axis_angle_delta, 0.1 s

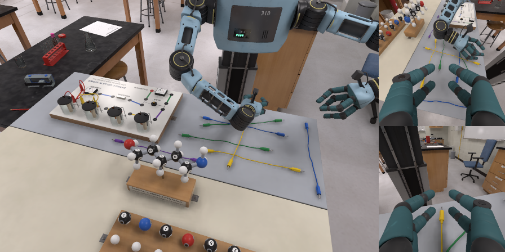R 287 48 941, -86 41 -30, 43 90 0, 23, tips 19 -20 131, 19 20 131, -19 20 131, -19 -20 131. L 478 220 1081, -3 -79 -61, -100 4 0, 23, tips 19 20 131, 19 -20 131, -19 -20 131, -19 20 131. Base. Camera 1113 -195 1585, -71 -4 -70, -7 100 2

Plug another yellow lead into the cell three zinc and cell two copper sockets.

right position: 0.0 -0.1 -3.3; rotation: -0.38 -0.89 -0.24 0.5; gripper: 2.4; thumb: 0.0 0.0 0.0; index: 0.0 0.1 0.0; middle: 0.0 0.0 0.0; ring: 0.0 0.0 0.0
left position: 0.0 0.0 0.0; rotation: -0.90 0.41 -0.17 0.1; gripper: 2.3; thumb: 0.0 0.0 0.0; index: 0.0 0.0 0.0; middle: 0.0 0.0 0.0; ring: 0.0 0.0 0.0
base: 0.0 0.0 0.0
